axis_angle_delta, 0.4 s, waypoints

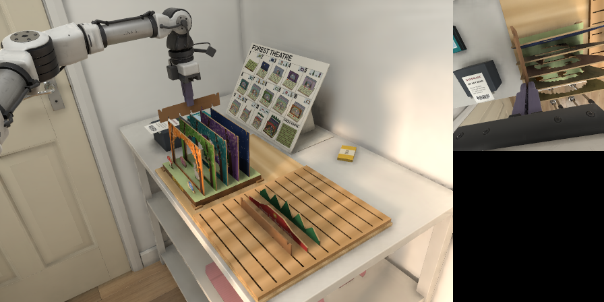R 755 388 217, 1 -1 -100, 1 -100 1, 2. Base. Camera 408 -507 591, 39 77 -50, 86 -50 -9

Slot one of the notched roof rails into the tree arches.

position: 0.2 0.7 -0.4; rotation: 0.95 -0.30 -0.13 0.6; gripper: 0.0
base: 0.0 0.0 0.0
